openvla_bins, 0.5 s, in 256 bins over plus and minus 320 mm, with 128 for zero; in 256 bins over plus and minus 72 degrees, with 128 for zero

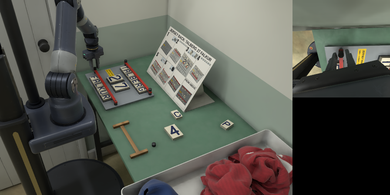R -301 -177 1659, 0 79 61, 75 -40 53, 28. Base. Camera 925, 0 -79 -61

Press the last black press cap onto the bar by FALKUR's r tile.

128 126 126 128 128 128 65 128 128 128
